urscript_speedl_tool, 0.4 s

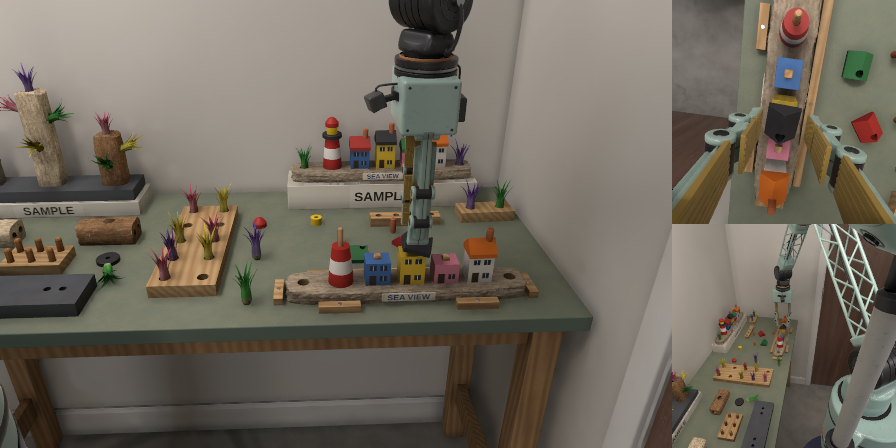R 127 406 788, 0 100 0, -4 0 100, 54. Base. Camera 544, 0 46 89, 100 1 0

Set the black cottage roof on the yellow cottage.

speedl(in_tool([0.001, 0.001, 0.000, 0.00, 0.00, 0.00]), a=5)
rq_move(247)
set_base([0.000, 0.000, 0.000])
